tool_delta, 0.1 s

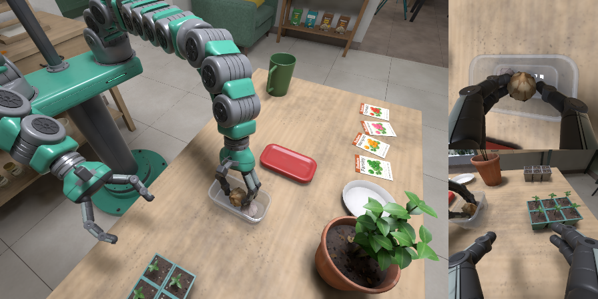R -213 447 197, 71 56 -43, -51 0 -86, 90, tips 0 -54 145, 12 54 147, -12 53 147. L 26 519 286, 1 93 -37, -84 21 50, 41, tips 0 29 146, 12 -27 146, -12 -30 147. Camera 1328, -1 76 65, 100 2 0

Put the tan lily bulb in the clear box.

R500500500500500500501t500499500i500501499m500500499 L500489502500500500485t500490498i500506498m500509499
